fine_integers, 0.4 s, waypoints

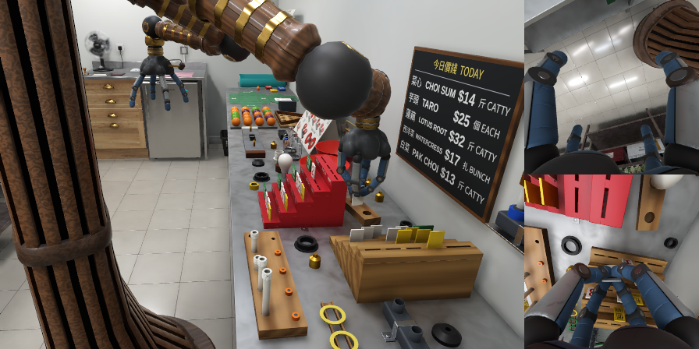R 607 -349 171, 1 0 -100, 52 -85 0, 5, tips 0 -12 178, 12 -1 178, -1 12 178, -12 1 178. L 299 502 278, 0 0 -100, 0 -100 0, 195, tips 0 110 179, 110 0 179, 0 -110 179, -110 0 179. Base. Camera -86 -1006 602, 46 79 -39, 87 -50 2
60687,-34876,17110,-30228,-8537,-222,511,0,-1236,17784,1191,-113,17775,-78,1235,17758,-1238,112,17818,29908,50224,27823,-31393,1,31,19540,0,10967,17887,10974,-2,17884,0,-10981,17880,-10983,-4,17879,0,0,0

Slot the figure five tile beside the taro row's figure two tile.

60254,-27017,23839,-26209,-17338,-81,0,0,-200,17198,-269,38,16905,62,-313,16861,336,-138,16855,29912,50303,27794,-31410,2,14,19540,0,10967,17887,10974,-2,17884,0,-10981,17880,-10983,-4,17879,2,-1,1
